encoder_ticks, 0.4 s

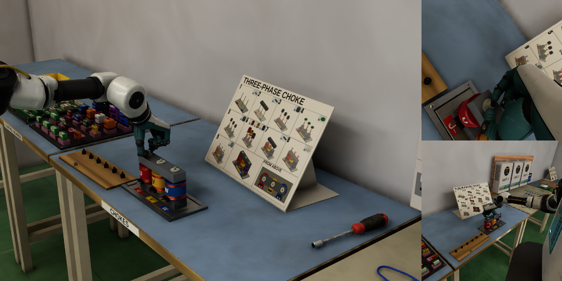R joints -4 59 81 70 -47 -18, 412 -569 101, -1 0 -100, 99 10 -1, 4, tips 18 33 106, 18 60 108, 6 44 74, -10 40 66, -21 39 59. Torso joints 447. Base. Camera -654 -1461 663, 78 51 -35, 54 -84 -1
2006,2722,2975,2850,1514,1843,4,18,33,106,18,60,108,6,44,74,-10,40,66,-21,39,59,447,0,0,2048

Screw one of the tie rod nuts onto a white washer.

2155,2691,2820,3016,1330,1416,4,18,33,106,18,60,107,6,43,74,-10,40,65,-21,39,59,447,0,0,2048
